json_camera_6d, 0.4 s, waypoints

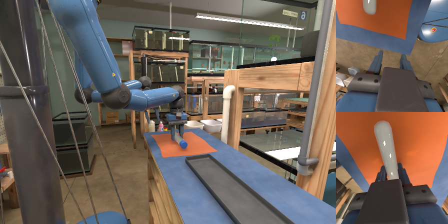R 46 129 832, 3 98 20, 97 -8 24, 33. L -88 47 980, 19 95 23, -95 24 -20, 50. Base. Camera 314, 0 -98 -19
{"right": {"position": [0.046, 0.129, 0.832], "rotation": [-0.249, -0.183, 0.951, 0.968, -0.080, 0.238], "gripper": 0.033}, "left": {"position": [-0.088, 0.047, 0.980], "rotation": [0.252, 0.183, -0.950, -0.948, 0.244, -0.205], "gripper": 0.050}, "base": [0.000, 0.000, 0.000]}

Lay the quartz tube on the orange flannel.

{"right": {"position": [0.046, 0.139, 0.834], "rotation": [-0.249, -0.184, 0.951, 0.968, -0.061, 0.242], "gripper": 0.050}, "left": {"position": [-0.088, 0.047, 0.980], "rotation": [0.265, 0.177, -0.948, -0.943, 0.252, -0.216], "gripper": 0.050}, "base": [0.000, 0.000, 0.000]}
